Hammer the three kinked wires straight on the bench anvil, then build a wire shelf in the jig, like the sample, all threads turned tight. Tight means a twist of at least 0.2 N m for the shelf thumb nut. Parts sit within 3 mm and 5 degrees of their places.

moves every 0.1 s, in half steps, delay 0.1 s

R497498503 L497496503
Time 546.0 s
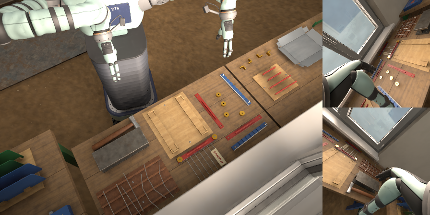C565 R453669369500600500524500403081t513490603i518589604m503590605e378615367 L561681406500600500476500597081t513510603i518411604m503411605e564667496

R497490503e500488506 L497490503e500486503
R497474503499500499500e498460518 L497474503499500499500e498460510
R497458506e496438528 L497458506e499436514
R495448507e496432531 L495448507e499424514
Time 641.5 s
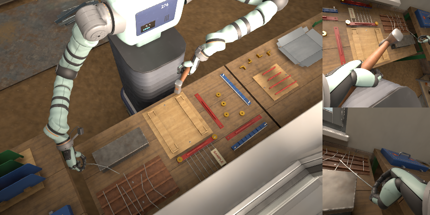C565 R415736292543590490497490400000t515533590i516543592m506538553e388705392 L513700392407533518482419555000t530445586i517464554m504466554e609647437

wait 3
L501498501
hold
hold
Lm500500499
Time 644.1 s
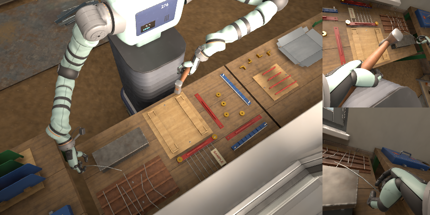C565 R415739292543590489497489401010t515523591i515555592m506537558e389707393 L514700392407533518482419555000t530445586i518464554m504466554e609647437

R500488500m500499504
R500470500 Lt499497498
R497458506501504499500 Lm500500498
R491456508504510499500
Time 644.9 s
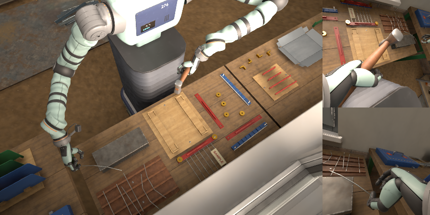C565 R412730294543590490485496401010t514523591i514556592m506536562e385704394 L513700392407533518482419555000t529445586i517464554m504466554e609647437

R498524507506510497500
R504528502 Lm501500499
R506522500
hold
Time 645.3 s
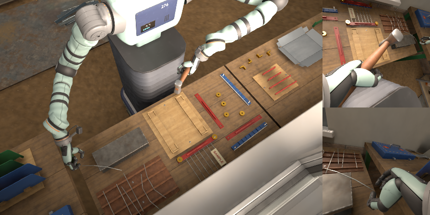C565 R412736295544589490477501403010t514523591i514556592m506536562e388706395 L513700392407533518482419555000t529445585i517464554m505466554e609647437

hold
Lm500500499
hold
hold
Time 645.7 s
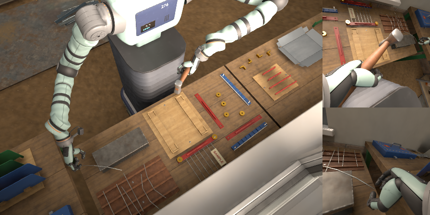C565 R412736295544589490477501403010t514523591i514556592m506536562e388706395 L513700392407533518482419555000t529445585i517464554m505466554e609647437

hold
hold
Li501496492
Lt500498499
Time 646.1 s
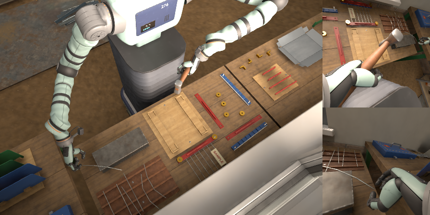C565 R412736295544589490477501403010t514523591i514556592m506536562e388706395 L513700392407533518482419555000t529445585i517464554m505466554e609647437

Lm499500499
hold
hold
hold
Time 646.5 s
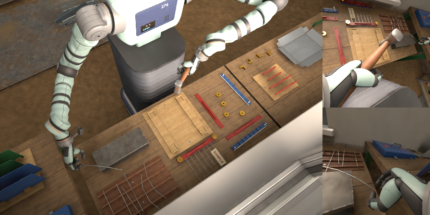C565 R412736295544589490477501403010t514523591i514556592m506536562e388706395 L513700392407533518482419555000t530445586i517464554m504466554e609647437

hold
hold
Lt499497498m501499499
hold
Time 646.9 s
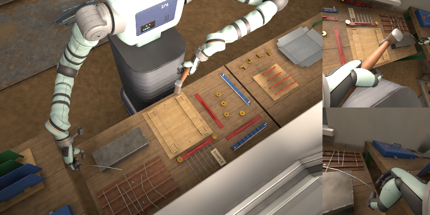C565 R412736295544589490477501403010t514523591i514556592m506536562e388706395 L513700392407533518482419555000t530445586i517464554m504466554e609647437

Li501495492
hold
hold
hold
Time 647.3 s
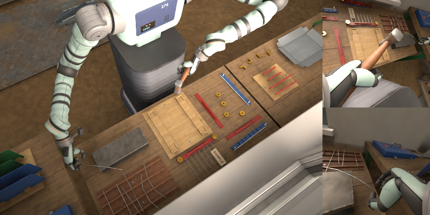C565 R412736295544589490477501403010t514523591i514556592m506536562e388706395 L513700392407533518482419555000t530445586i518464554m505466554e609647437

hold
Lm500500498
hold
hold
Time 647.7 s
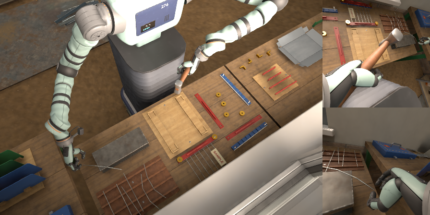C565 R412736295544589490477501403010t514523591i514556592m506536562e388706395 L513700392407533518482419555000t530445586i518464554m505466554e609647437

hold
hold
hold
hold
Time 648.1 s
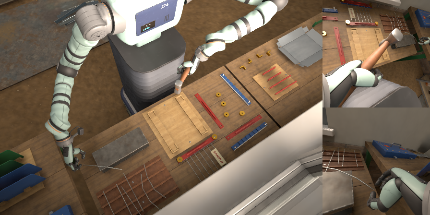C565 R412736295544589490477501403010t514523591i514556592m506536562e388706395 L513700392407533518482419555000t530445586i518464554m505466554e609647437

Li500495492
hold
R501500499500498500500t500502499i500498499
R503504494497492500500t501506498i501494498m500500499
